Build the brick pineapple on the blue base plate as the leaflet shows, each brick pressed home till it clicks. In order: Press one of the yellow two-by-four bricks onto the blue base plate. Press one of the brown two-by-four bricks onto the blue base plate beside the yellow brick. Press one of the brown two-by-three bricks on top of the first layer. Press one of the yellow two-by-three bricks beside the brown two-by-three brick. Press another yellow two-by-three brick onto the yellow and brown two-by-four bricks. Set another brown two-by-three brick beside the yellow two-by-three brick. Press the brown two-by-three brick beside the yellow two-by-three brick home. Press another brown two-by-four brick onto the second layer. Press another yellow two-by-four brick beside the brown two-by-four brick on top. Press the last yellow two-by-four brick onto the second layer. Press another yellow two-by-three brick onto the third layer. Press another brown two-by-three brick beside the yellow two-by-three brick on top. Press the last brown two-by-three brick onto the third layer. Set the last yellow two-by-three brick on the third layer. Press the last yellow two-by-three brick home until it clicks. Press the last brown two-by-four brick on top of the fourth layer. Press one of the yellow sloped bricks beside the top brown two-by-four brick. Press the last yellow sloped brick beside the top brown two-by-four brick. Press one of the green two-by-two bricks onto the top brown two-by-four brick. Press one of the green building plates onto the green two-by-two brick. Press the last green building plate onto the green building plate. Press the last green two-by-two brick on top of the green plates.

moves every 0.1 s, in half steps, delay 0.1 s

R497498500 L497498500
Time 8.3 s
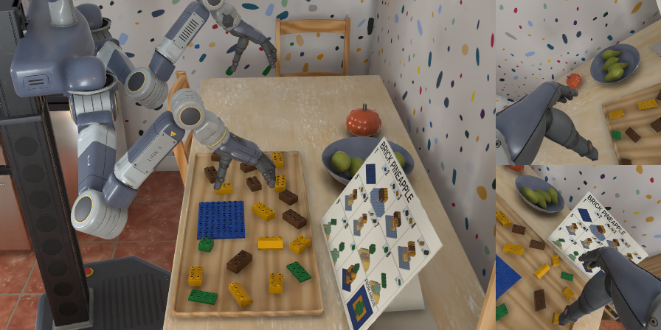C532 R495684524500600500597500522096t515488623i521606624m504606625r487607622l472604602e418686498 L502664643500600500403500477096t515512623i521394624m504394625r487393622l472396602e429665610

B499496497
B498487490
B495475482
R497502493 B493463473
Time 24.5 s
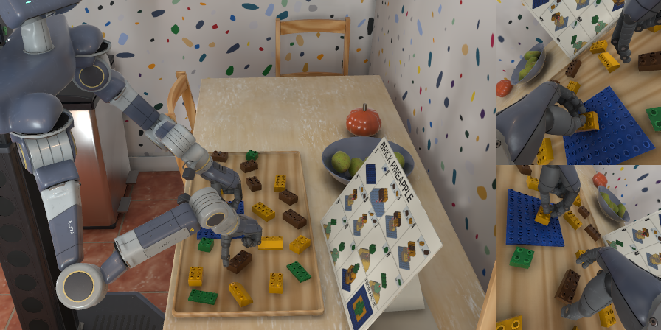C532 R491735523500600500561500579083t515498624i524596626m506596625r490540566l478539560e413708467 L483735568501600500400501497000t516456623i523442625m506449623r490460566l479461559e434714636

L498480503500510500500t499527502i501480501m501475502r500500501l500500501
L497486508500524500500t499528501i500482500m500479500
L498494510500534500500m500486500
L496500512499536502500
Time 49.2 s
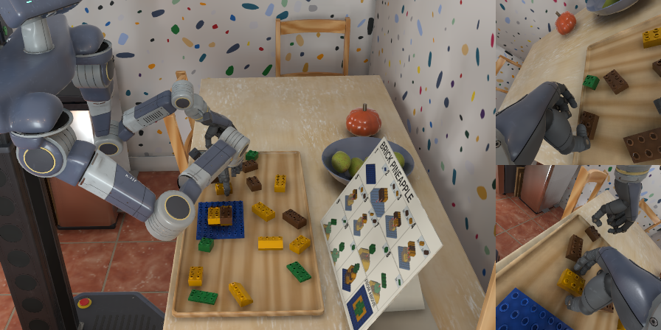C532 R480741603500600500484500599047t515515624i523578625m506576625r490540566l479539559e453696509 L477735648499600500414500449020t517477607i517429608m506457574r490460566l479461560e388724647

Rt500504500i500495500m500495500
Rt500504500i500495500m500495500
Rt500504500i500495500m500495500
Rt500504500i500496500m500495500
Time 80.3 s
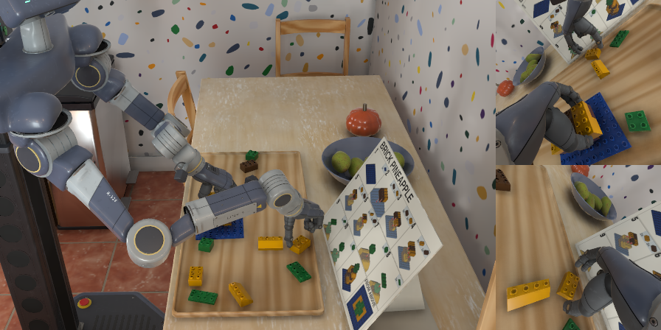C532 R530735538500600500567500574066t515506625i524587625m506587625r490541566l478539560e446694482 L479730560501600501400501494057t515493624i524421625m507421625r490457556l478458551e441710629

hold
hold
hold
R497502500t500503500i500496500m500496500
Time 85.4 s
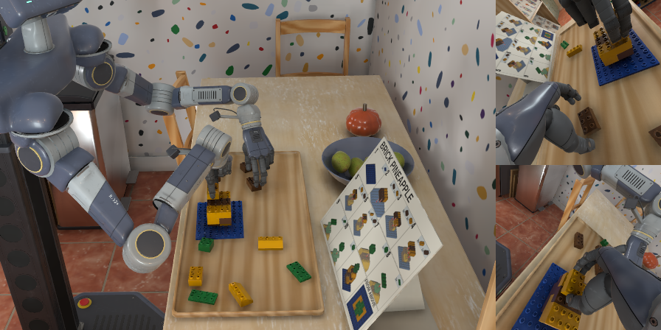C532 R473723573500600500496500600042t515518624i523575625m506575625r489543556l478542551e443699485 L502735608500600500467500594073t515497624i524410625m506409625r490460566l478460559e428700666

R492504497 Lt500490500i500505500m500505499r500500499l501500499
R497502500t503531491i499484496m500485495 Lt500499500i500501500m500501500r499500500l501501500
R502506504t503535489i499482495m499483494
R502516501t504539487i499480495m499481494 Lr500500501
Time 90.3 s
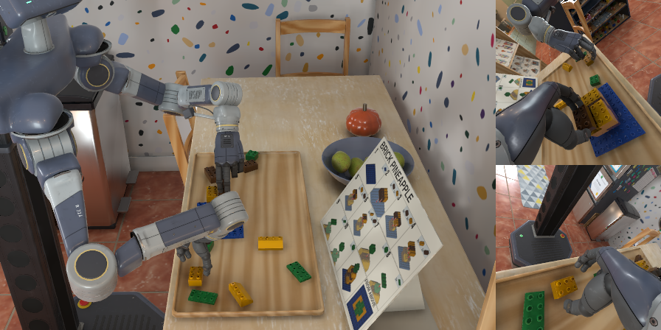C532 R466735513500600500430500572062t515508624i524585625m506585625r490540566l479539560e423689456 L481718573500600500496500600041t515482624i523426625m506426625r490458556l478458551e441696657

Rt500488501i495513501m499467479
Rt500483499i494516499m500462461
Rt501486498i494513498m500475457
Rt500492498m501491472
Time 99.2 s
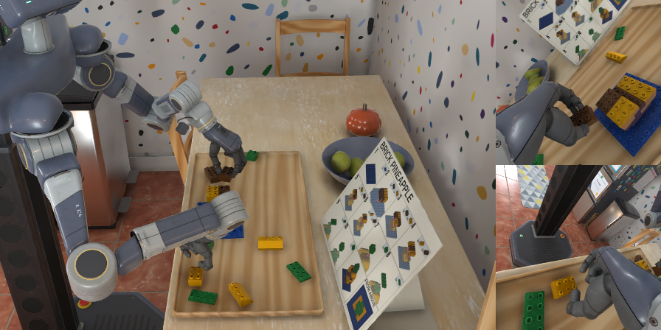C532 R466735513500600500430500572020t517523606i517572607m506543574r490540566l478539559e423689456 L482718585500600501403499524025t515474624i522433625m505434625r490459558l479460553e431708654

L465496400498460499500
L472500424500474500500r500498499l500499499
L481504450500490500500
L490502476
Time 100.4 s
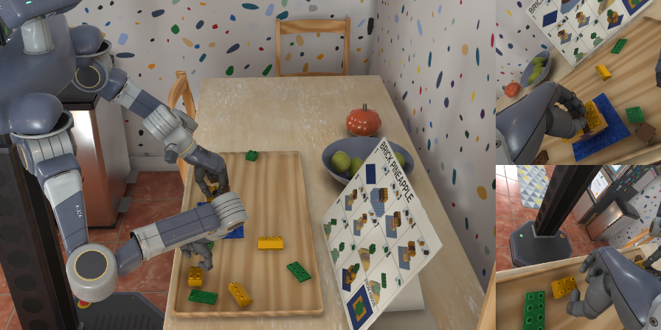C532 R466735512500600500430500572020t517523606i517572607m506543574r490540566l478539559e423689456 L474718561500600500400500495002t515461624i524443625m506445625r490460565l479461559e446705628

Lt500500501i500501500m500498500
R496492492500508500500 L499498502499506502500t500513500i500490500m500488500
R492484480500520500500 L498494499495516507500t500521500i500481500m500480500
R488476462500534500500 L498494496492528511500t500523499i500481500m500479500
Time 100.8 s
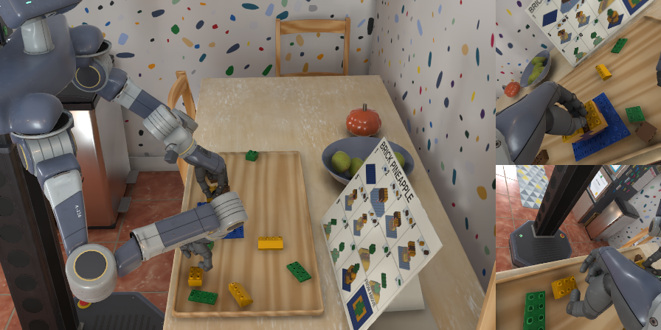C532 R465734511500600500434500575020t517523606i517572607m506543574r490540566l478539559e420690455 L474718561499600500400499498010t515465625i524440625m506440625r490460566l479461560e446705629

R482470446500546500500 L496494492490538515500i500486500m500486500
R478468433500554500500e414502473 L494498488487544515500
R476468429500558500500e408498477 L493502483484548516500
R478472431500560500500e410500486 L492506480481548516500
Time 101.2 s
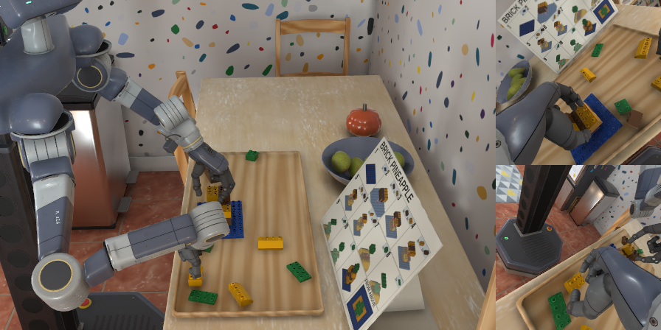C532 R461728498500600500464500593020t517523606i517572607m506543574r490540566l478539559e402690450 L473717558486599494405489528046t515484624i524423625m506423625r490460566l479461560e443707634

R480480435500560500500 L492510477480548515500
R485488448500556500500 L491516474478548514500
R488496462499552502500 L489520470478546514500
R492502477499540502500 L489522470475546514500
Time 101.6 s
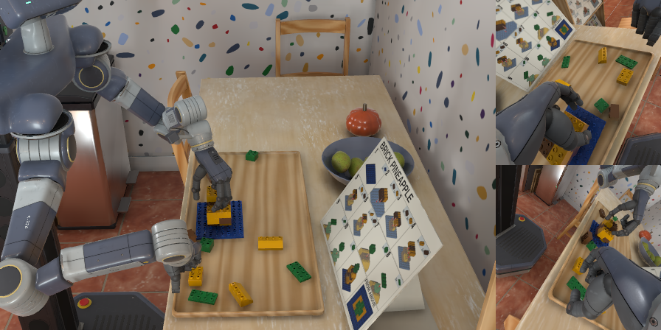C532 R458724486501600500503500600020t517523606i517572607m506543574r490540566l478539559e388692450 L471720553473596488420485559047t515485624i524422625m506422625r490460566l479461560e440709637

R495504487498526499500 L488524472472546512500
R496502495498514499500 L490526476473540510500
L491526479474536509500
R498500503 L493522483478528507500
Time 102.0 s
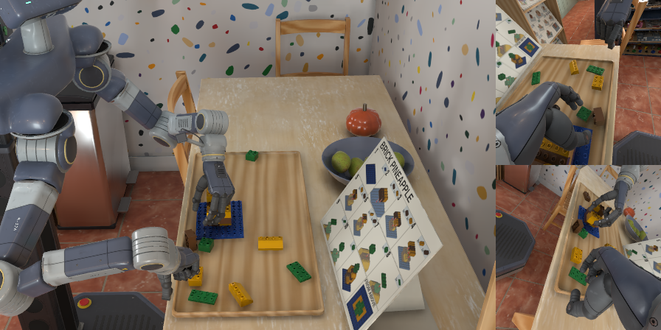C532 R457725482500600500525500597020t517523606i517572607m506543574r490540566l478539559e381694452 L468725546459589482446492584047t515485624i524422625m506422625r490460566l479461560e437712636

L493520485487516505500e498502496
L486526488493508503500
R499498502 L480534491
L475540490
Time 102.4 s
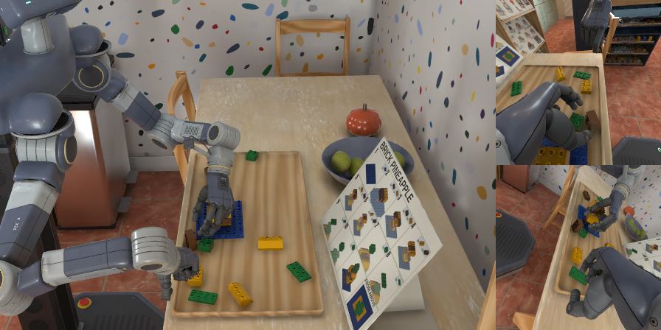C532 R457725482500600499525500597020t517523606i517572607m506543574r490540566l478539559e381694452 L465731542452585479459500591047t515485624i524422625m506422625r490460566l479461560e434714634

L472542490
L480530493
hold
L499502502
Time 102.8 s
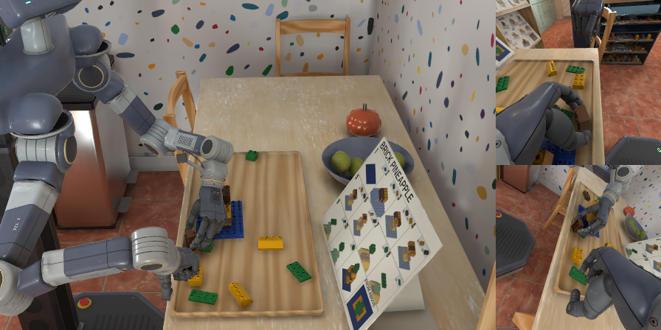C532 R457725482500600499525500597020t517523606i517572607m506543574r490540566l478539559e381694452 L461738540452585479459500591047t515485624i524422625m506422625r490460566l479461560e430717634

hold
hold
hold
L498498503
L499496504
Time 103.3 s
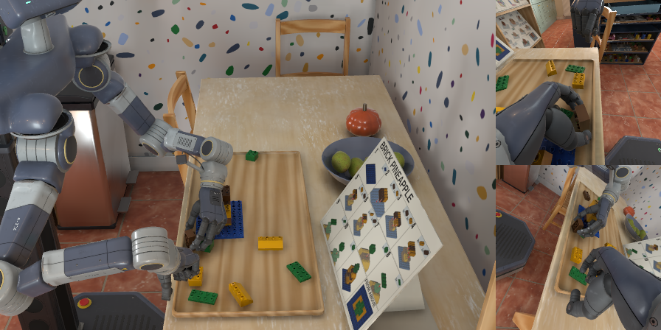C532 R457725482500600499525500597020t517523606i517572607m506543574r490540566l478539559e381694452 L461739540452585479459500591047t515485624i524422625m506422625r490460566l479461560e430717634

hold
hold
L497498500t500498500i500501500m500502500
Lt500494500i500505500m500505500
Lm500505500
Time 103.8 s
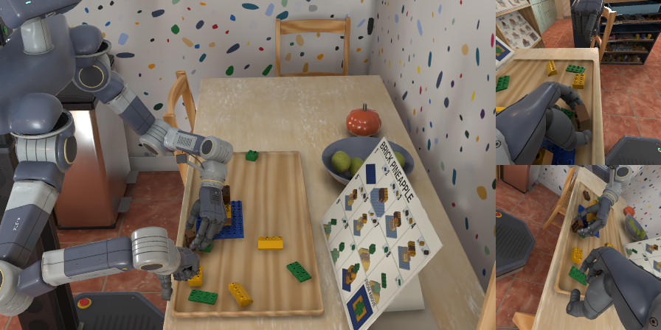C532 R457725482500600499525500597020t517523606i517572607m506543574r490540566l478539559e381694452 L461738540452585479459500591043t515482624i524424625m506425625r490460566l479461560e430717634

Lt500496500i500505500m500505500
Lt500497500i500504500m500505500
Lt500497500i500504500m500505500
Lt500497500i500504500m500505500
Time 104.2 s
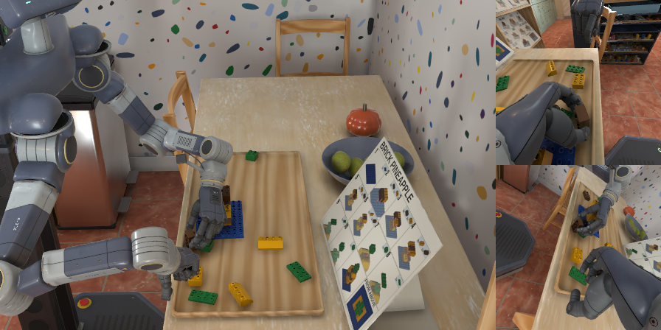C532 R457725482500600499525500597020t517523606i517572607m506543574r490540566l478539559e381694452 L461738540452585479459500591032t515478624i524430625m506431625r490460566l479461560e430717634

Lt500497500i500504500m500505500
Lt500501500i500504500m500501500
L500496500i500502500m500499499
L505476496t501492498i500502499m500504498r500500499l500500499
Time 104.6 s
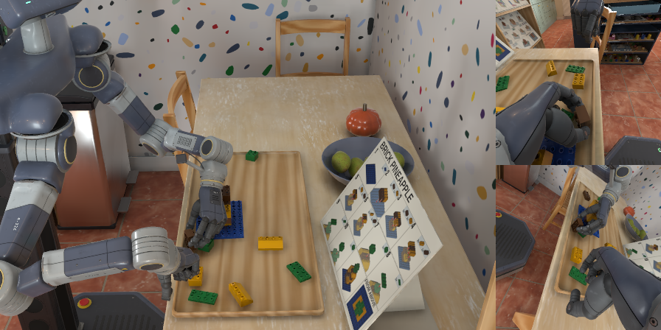C532 R457725482500600499525500597020t517523606i517572607m506543574r490540566l478539559e381694452 L461738540452585479459500591030t515479624i524434625m506433625r490460566l479461560e430717634

L510458490501500496500t502482496i499505498m500508497r500500497l500500497
L513466485509500477500t502477494i499509497m499511496l501500497
L514486480520500458500r500500497
L513494478524500448500t501480495r500500497l501499497
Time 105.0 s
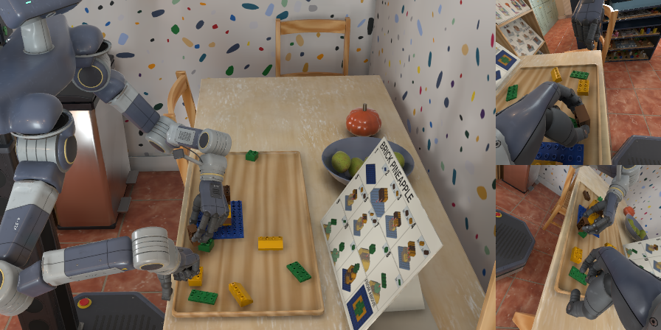C532 R457725482500600499525500597020t517523606i517572607m506543574r490540566l478539559e381694452 L464732537463591483459500591026t516475624i524433625m506434625r490460563l479461557e435714632

L513496478524500446500e535474485
L515498479524500446500r500500497l500500498
L515500479524500446500r500499497l500500498
L515500479524500446500
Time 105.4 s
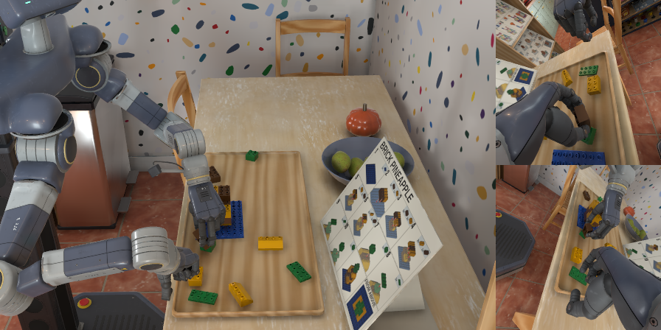C532 R457725482500600499525500597020t517523606i517572607m506543574r490540566l478539559e381694452 L469732533502600501459500591026t516475624i524433625m506434625r490460560l479461554e442709629

L515502479525500447500
L515502479526500445500r500499498l500499498
L515504479525500444500e519478452
L515504479524500446500e516480453
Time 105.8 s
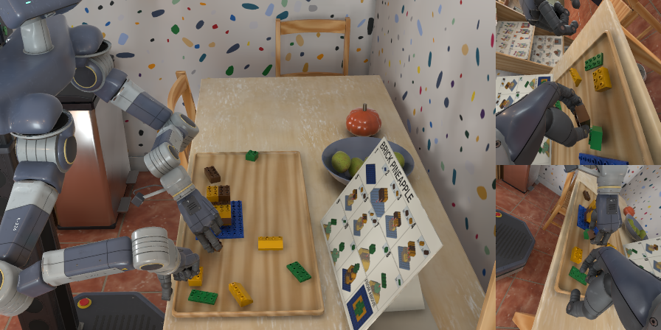C532 R457725482500600499525500597020t517523606i517572607m506543574r490540566l478539559e381694452 L474732528541589519459499591026t515475624i524433625m506434625r490459557l479460552e447704620

L517504480524500446500r499499499l500499499e510482448
L517506480524500446500e505484445
L517506480521500449500
L508518489515500469500
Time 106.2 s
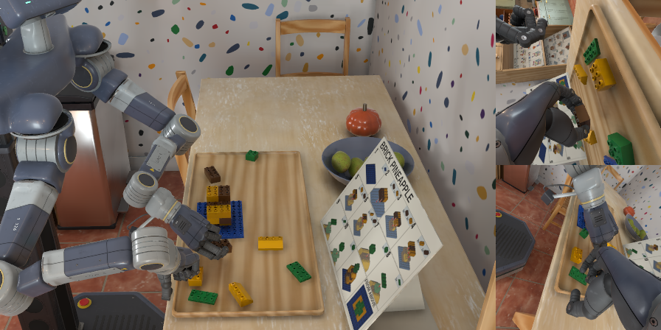C532 R457725482500600499525501597020t517523606i517572607m506543574r490540566l478539559e381694452 L480733524572561533459500591026t515475624i524433625m506434625r490458556l478459551e449700609

L501532498505500489500
L499540502
L499536502
L499522502
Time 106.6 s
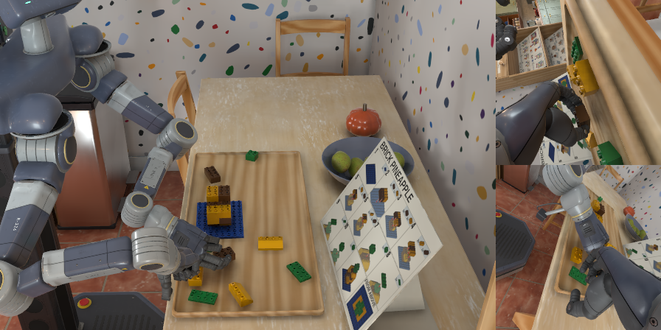C532 R457725482500600499525501597020t517523606i517572607m506543574r490540566l478539559e381694452 L481739523578552536458500591026t515475624i524433625m506434625r490458556l478459551e448701604

hold
hold
hold
Lt500490498i499505499m500505499
Lt500501500i500501500m500501500
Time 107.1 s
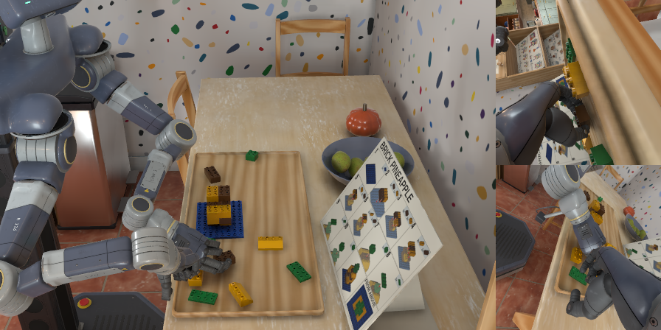C532 R457725482500600499525500597020t517523606i517572607m506543574r490540566l478539559e381694452 L481741523578552535459500591026t515475624i524433625m506434625r490458556l478459551e447702605

Lt500501500i500498500m500499500
Lt500502500i500497500m500497500
Lt500503500i500496500m500496500
Lt500507500i500492500m500491500r500501502l500501501
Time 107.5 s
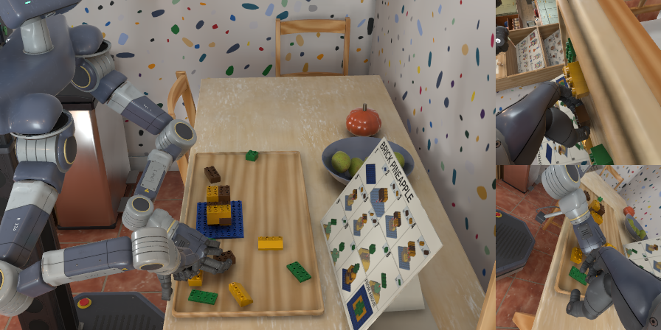C532 R457725482500600499525500597020t517523606i517572607m506543574r490540566l478539559e381694452 L481741523578552535459500591032t515478624i524431625m506431625r490458556l478459551e447702605

Lt500509500i500490500m500489500r501503503l501502505
Lt500506500r500501506l500501504
Lr500501504l500501503
Lr500500503l501501504
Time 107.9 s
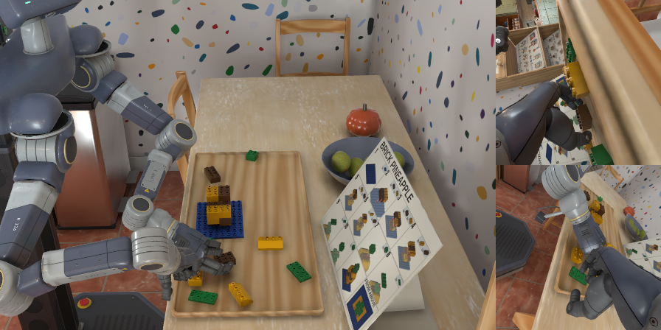C532 R457725482500600499525500597020t517523606i517572607m506543574r490540566l478539559e381694452 L481741523578552535459500591051t515486624i524421625m506420625r490460561l478460555e447702605

Lr500500502l501501504
Lr500500502
Lr500500502
Lr500500502l500500501
L490492498r500500502
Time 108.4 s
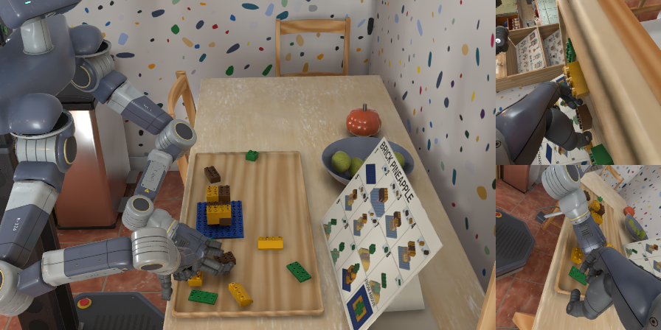C532 R457725482500600499525500597020t517523606i517572607m506543574r490540566l478539559e381694452 L481741523578552535459500591051t515487624i524420625m506420625r490460564l479461559e447702605

L474484492
L465476487
L464474485
L474476489494500513500e504492491
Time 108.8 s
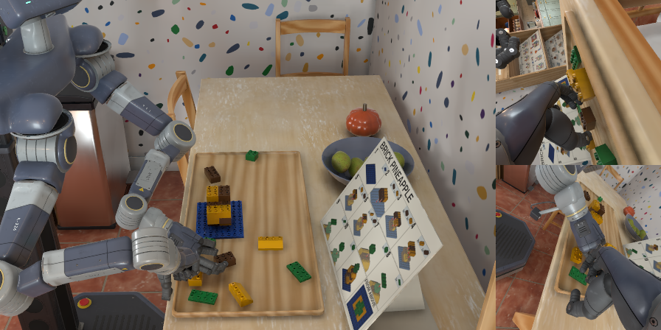C532 R457725482500600499525500597020t517523606i517572607m506543574r490540566l478539559e381694452 L475738521578552535459500591051t515487624i524420625m506420625r490460566l478461560e446702601

L490478498482500539500e511496522
L502478504475500556500e512502542
L507478507472500561500e507504546
L508480506470500560500e503506544
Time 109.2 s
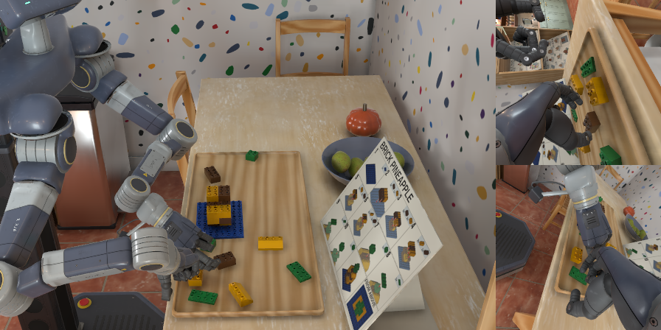C532 R457725482500600499525500597020t517523606i517572607m506543574r490540566l478539559e381694452 L473734520558577527459499591051t515487624i524420625m506420625r490460566l478461560e448702608

L507480505470500560500e501506537
L507482505472500561500
L508484506471500563500
L505488506477500547500
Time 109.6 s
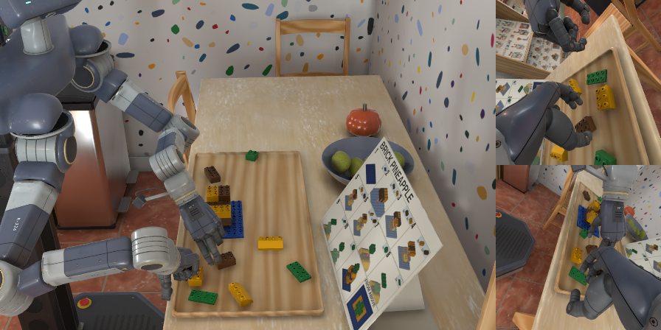C532 R457725482500600499525500597020t517523606i517572607m506543574r490540566l478539559e381694452 L473731520522597510459500591051t515487624i524420625m506420625r490460566l478461560e448703614

L502492504488500524500
hold
hold
hold
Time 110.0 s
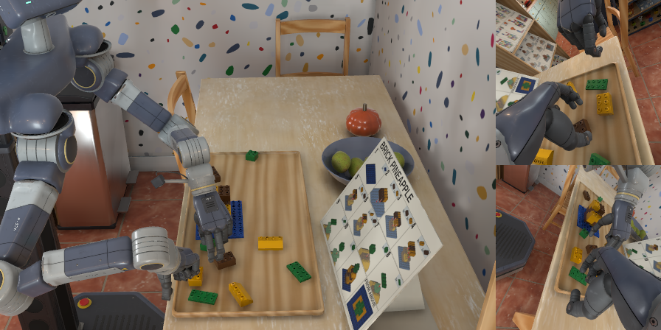C532 R457725482500600499525500597020t517523606i517572607m506543574r490540566l478539559e381694452 L474730520500600500459500591051t515487624i524420625m506420625r490460566l478461560e447704616

L507500507
L520502514
L532510517
L535520520
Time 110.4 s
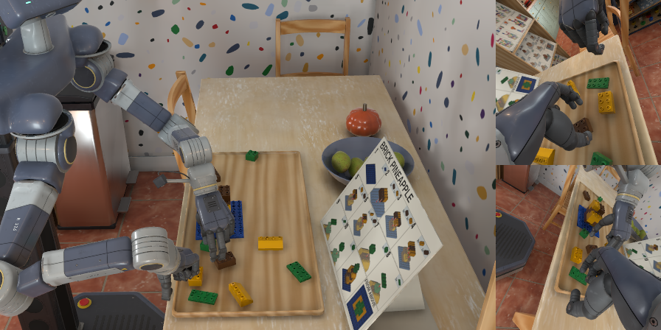C532 R457725482500600499525500597020t517523606i517572607m506543574r490540566l478539559e381694452 L476730521500600500459500591051t515487624i524420625m506420625r490460566l478461560e448704617

L527522517501502498500
L518516510
L507508505
hold
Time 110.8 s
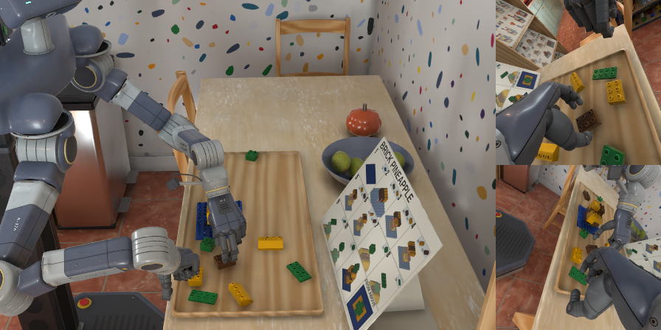C532 R457725482500600499525500597020t517523606i517572607m506543574r490540566l478539559e381694452 L482735524500600500460500592051t515487624i524420625m506420625r490460566l478461560e447704618

hold
L498520503t500496500i500504500m500504500
L498540503t500495500m500505500
L498530503t500495500i500505500m500505500
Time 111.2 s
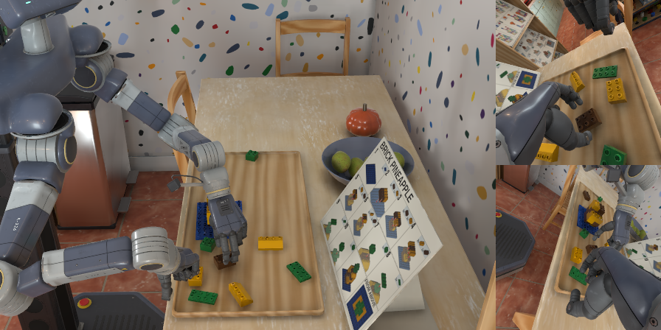C532 R457725482500600499525500597020t517523606i517572607m506543574r490540566l478539559e381694452 L482737524500600500460500592050t515486624i524421625m506421625r490460566l478461560e447705619

Lt500496500i500504500m500505500
Lt500496500i500504500m500505500
Lt500496500i500504500m500505500
Lt500496500i500504500m500505500
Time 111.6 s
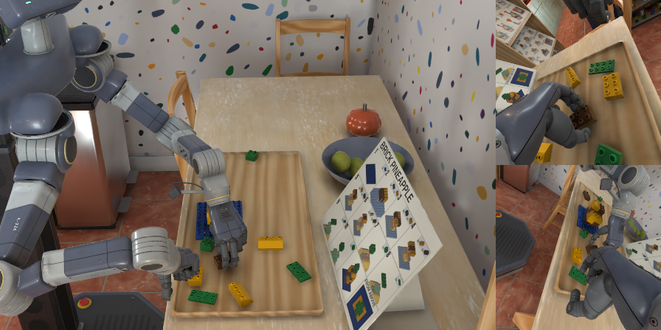C532 R457725482500600499525500597020t517523606i517572607m506543574r490540566l478539559e381694452 L482741524500600500460500592036t515479624i524428625m506428625r490460566l478461560e445706619

Lt500496500i500504500m500505500
Lt500496500i500504500m500505500
Lt499500500i500504500m501500500
Lt500498499i500499500m500501499
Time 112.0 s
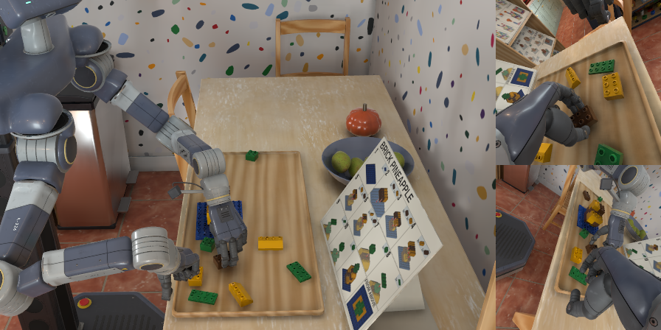C532 R457725482500600499525500597020t517523606i517572607m506543574r490540566l478539559e381694452 L482740524500600500460500592029t516477625i524432625m506433626r490460566l478461560e445706619

L499496502t501483496i499505499m500508497r500499499l500499499
L499476502t503468489i498513496m499515494r500500497l501500497e512488501
L497456505500496500500t504461483i498519493m499520491l501499497e516482502
L495452518500480500500t504463484i498519493r500500497
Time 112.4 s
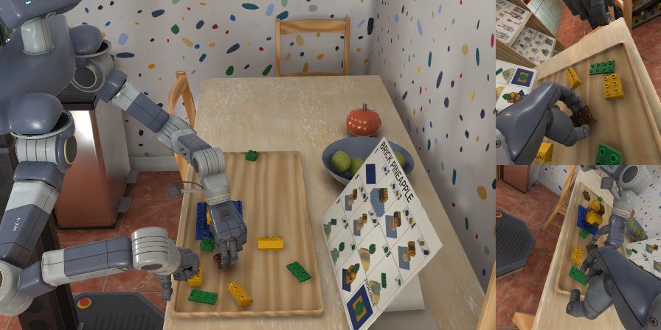C532 R457725482500600499525500597020t517523606i517572607m506543574r490540566l478539559e381694452 L482737524500600500459500591026t516474624i523432625m506433625r490460564l479461558e447704619

L490456535500462500500t504463484i498520493m499521491r500500497l501500498
L486454554500446500500r500500497l500500498
L483452566500436500500m500520491r500500497l500500498
L481454572500434500500
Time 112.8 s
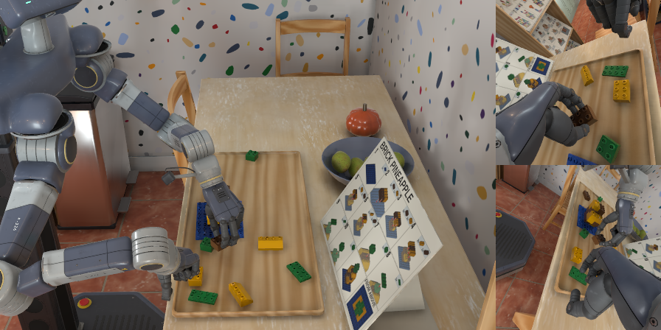C532 R457725482500600500525500597020t517523606i517572607m506543574r490540566l478539559e381694452 L481728531500600500438500578025t516474624i524433625m505434625r490460561l479460555e445706622

L480458577500434500500t504462483r500499497l500499498
L482466578502432501500e493506503
L481474575502434501500e497504498
L483484566502438501500r499499499l500499498e496506492
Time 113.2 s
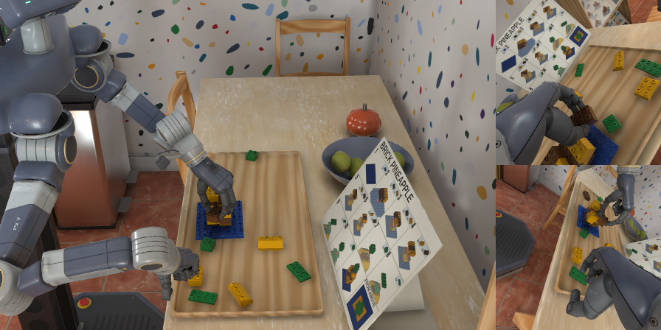C532 R457725482500600500525500597020t517523606i517572607m506543574r490540566l478539559e381694452 L477719547500600499408501538025t516474624i525433625m507434625r490459558l479459553e442710624

L484494557502446501500e494506491
L488500545503462500500
L490504532503478500500r500499499
L493504517502490501500
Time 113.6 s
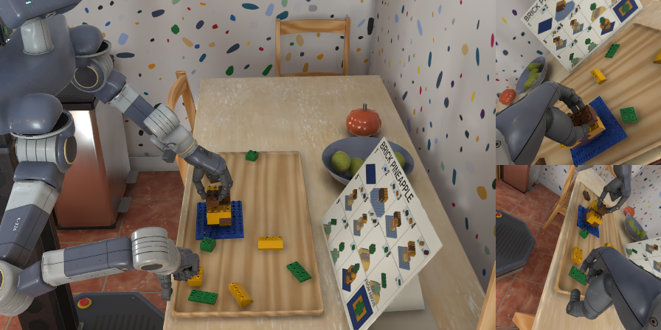C532 R457725482500600500525500597020t517523606i517572607m506543574r490540566l478539559e381694452 L474717559501600499400501500025t516474624i525433625m507434625r490458557l478458551e440711623

hold
hold
hold
L499504502500502500500
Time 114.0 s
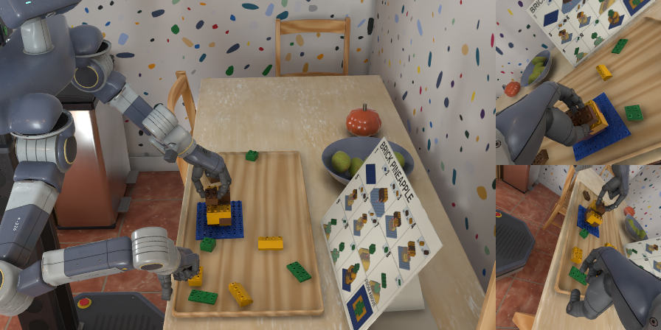C532 R457725482500600499525500597020t517523606i517572607m506543574r490540566l478539559e381694452 L474718561500600500400500495025t516474624i525433625m507434625r490458556l478458551e439712623

L500512503498504499500
L500520503500504497500
L499524504
L499520504
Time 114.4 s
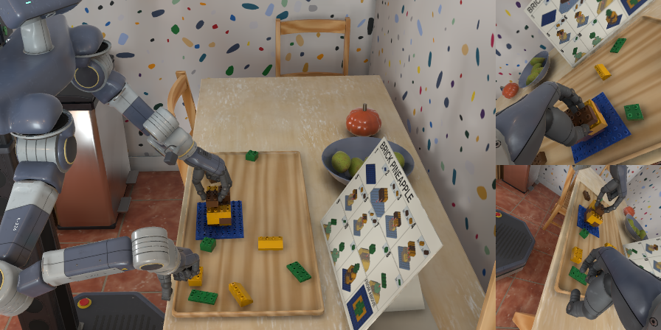C532 R457725482500600499525500597020t517523606i517572607m506543574r490540566l478539559e381694452 L474721561501600500400501498025t516474624i525433625m507434625r490458556l478458551e436714626

L499514504
L493508503
L492506501
L494520501
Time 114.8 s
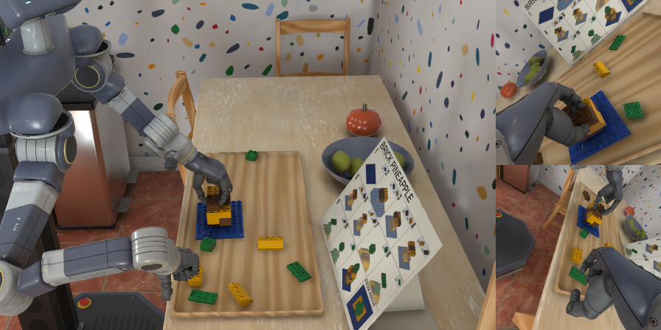C532 R457725482500600499525500597020t517523606i517572607m506543574r490540566l478539559e381694452 L474724562501600499400501498025t516474624i525433625m507434625r490458556l478458551e434715626

L499530502
L499528502
L499522502
L499512502
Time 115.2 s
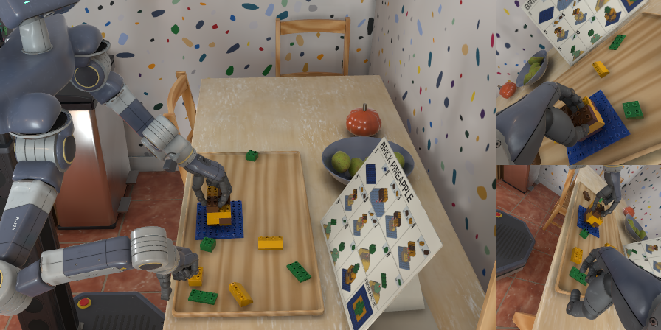C532 R456725482500600499525500597020t517523606i517572607m506543574r490540566l478539559e381694452 L474725562503600499400503498025t516474624i525434625m507434624r490458556l478458551e433716627

L497502500
L497502500
L496502502
Lt504461483i497518494m498519492r500499500
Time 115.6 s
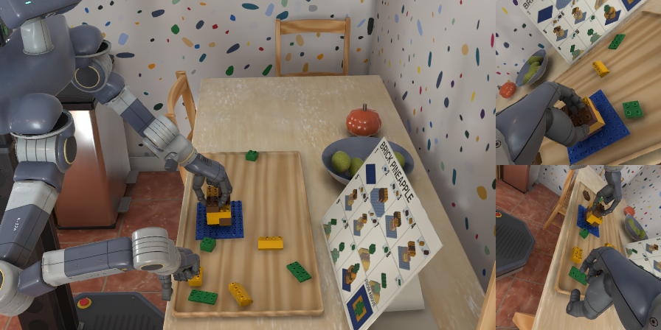C532 R457725482500600500525500597020t517523606i517572607m506543574r490540566l478539559e381695452 L474725561501600499400501498025t516474624i525434625m507434625r490458556l478458551e434716626

hold
R498498503500498500500 Lt503470489i497514496m499515494
R498496506500488500500e511488491 L498502503t501489498i499505499m501505498
R502494511500476500500 L498500503t500501500i501500500m501500500r500501500
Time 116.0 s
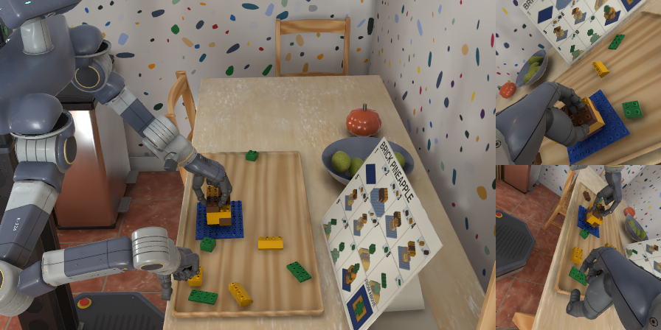C532 R457725483500600500524500597020t517523606i517572607m506543574r490540566l478539559e381694452 L474725561502600499400502498026t515474624i524433625m506434625r490457556l478458551e433716626

R506494523500462500500 Lt500502500i501498500m501498500
R508498537500450500500 L499498502t500503500i500497500m500497500
R512506552500442500500 L499480502t500503500i500496500m500496500
R516512565500438500500e589486499 L498460503500504500500t500511500i500488500m500489500r500502503l500501504e528480495
